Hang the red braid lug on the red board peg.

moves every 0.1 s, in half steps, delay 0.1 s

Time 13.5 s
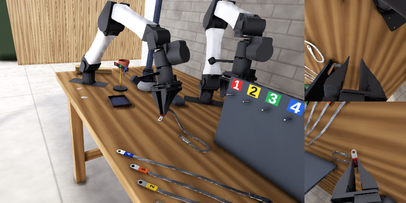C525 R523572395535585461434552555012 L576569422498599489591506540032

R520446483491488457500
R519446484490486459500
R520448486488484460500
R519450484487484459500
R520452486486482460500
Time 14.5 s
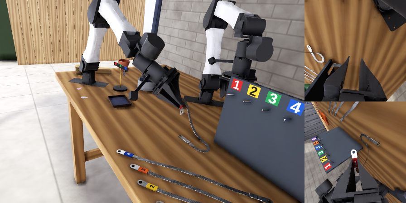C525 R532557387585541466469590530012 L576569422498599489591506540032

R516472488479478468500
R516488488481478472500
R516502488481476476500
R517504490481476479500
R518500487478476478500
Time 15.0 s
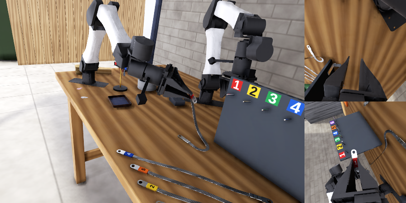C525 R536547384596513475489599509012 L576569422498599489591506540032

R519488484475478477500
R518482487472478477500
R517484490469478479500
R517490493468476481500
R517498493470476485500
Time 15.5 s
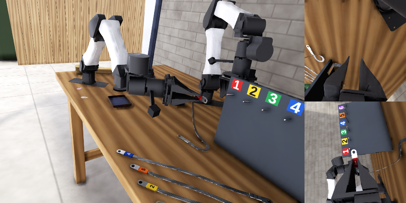C525 R540546382599491495508599486012 L576569422498599489591506540032

R518504492469478486500
R521508492467480487500
R527514498474482492500
R530514503482486497500
R523512500489492497500
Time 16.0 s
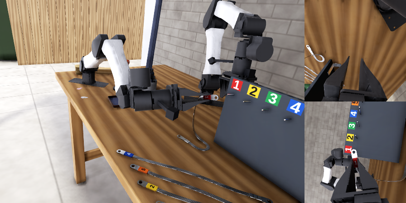C525 R545545381597482514522591465012 L576569422498599489591506540032

R523512503495494499500
R519514505
R516514507499496503500
R511514507
hold
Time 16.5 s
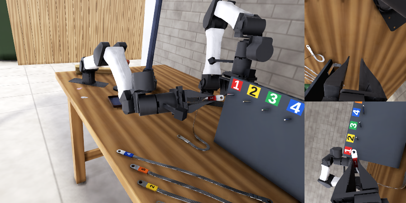C525 R549545380596481519526587459012 L576569422498599489591506540032

hold
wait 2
R511502510498498497500
R513494514496500493500
R515492514495500491500
R513498511
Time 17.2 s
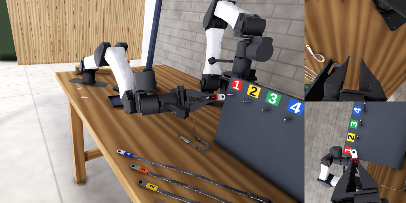C525 R550544382596480520527586458012 L576569422498599489591506540032

R508502507
R504504502499502498500
hold
R503506501
hold
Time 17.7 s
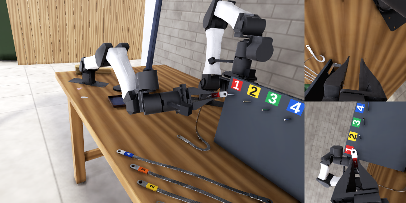C525 R551543383595478520529585456012 L576569422498599489591506540032

hold
R506502503504500500500
R509502504509500499500
R512502505509500499500
R510502506506500499500
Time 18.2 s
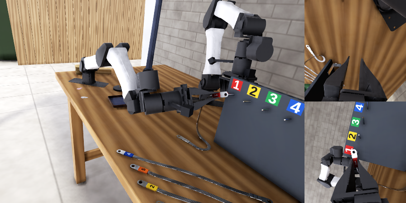C525 R552543384595478520529587459012 L576569422498599489591506540032

R510502506506500499500
R510502506506500499500
R516506507505500501500
R519510509
R522512510
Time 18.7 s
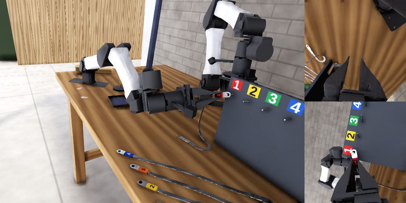C525 R554543385595477520529588462012 L576569422498599489591506540032

R519508509
R515508505
hold
hold
hold
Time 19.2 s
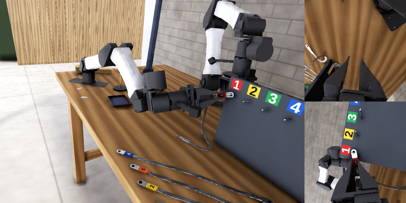C525 R557544387595478521529588463012 L576569422498599489591506540032

R505506497503504501518
hold
hold
R503506501
R498504501500500500500
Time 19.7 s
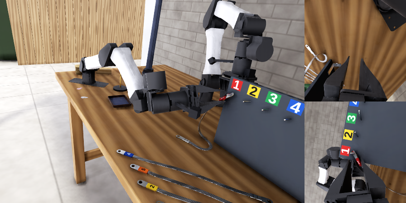C525 R558544386595477520529588463030 L576569422498599489591506540032

R489500502500498500500
R479494503497496499500
R466490497
R450490485
R438490476
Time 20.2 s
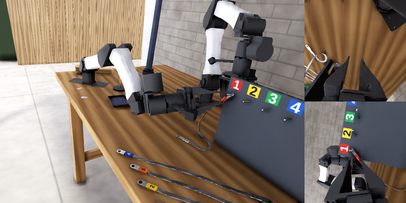C525 R554546385595478521528589464030 L576569422498599489591506540032

R431494473498500497500
R436504477499498498500
R448520482501498502500
R463532489
R476538491
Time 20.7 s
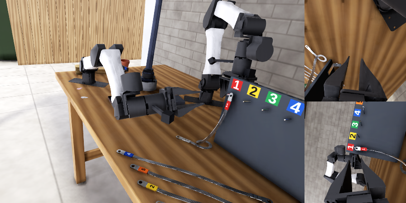C525 R540546379595477520529588463030 L576569422498599489591506540032

R488538495
hold
hold
hold
hold
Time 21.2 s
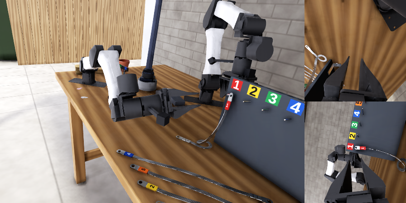C525 R538547379595477520529588463030 L576569422498599489591506540032

hold
hold
hold
hold
hold
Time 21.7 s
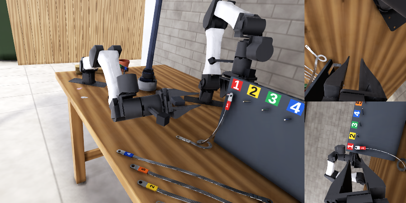C525 R538547379595477520529588463030 L576569422498599489591506540032

hold
hold
hold
hold
hold
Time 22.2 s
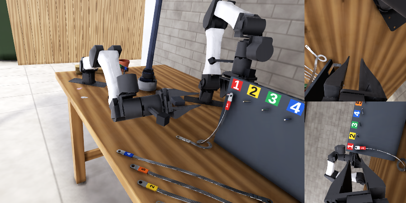C525 R538547379595477520529588463030 L576569422498599489591506540032

done
